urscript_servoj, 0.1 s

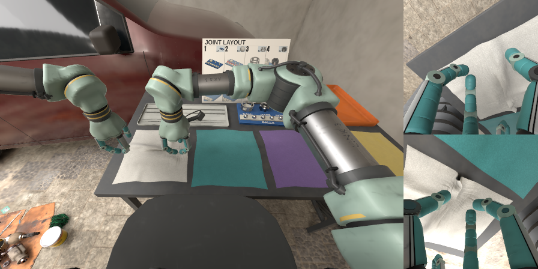R joints 96 2 -92 96 -118 107 61, 420 83 60, 0 0 -100, -100 2 0, 29, tips 0 -43 147, 10 6 146, -10 6 147. L joints -51 132 43 119 -97 76 35, 424 282 59, 0 0 -100, 100 -2 0, 43, tips 0 66 147, 10 -6 147, -10 -6 147. Torso joints 242. Base. Head 0 47. Camera 105 2 477, 68 0 -73, 0 -100 0
servoj([1.6772, 0.0320, -1.5982, 1.6709, -2.0608, 1.8615, 1.0627]) # right
rq_move(203) # right
set_thumb([0.000, -0.043, 0.147]) # right
set_index([0.010, 0.006, 0.146]) # right
set_middle([-0.010, 0.006, 0.147]) # right
servoj([-0.8971, 2.2963, 0.7427, 2.0785, -1.6878, 1.3313, 0.6031]) # left
rq_move(177) # left
set_thumb([0.000, 0.066, 0.147]) # left
set_index([0.010, -0.006, 0.147]) # left
set_middle([-0.010, -0.006, 0.147]) # left
set_torso([0.242])
set_base([0.000, 0.000, 0.0000])
set_head([0.0005, 0.8208])

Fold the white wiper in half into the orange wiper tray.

servoj([1.6614, 0.0366, -1.6121, 1.6808, -2.0780, 1.8454, 1.0666]) # right
servoj([-0.9229, 2.3035, 0.7410, 2.0862, -1.7045, 1.3060, 0.6342]) # left
rq_move(178) # left
set_thumb([0.000, 0.066, 0.146]) # left
set_base([0.000, 0.000, -0.0001])
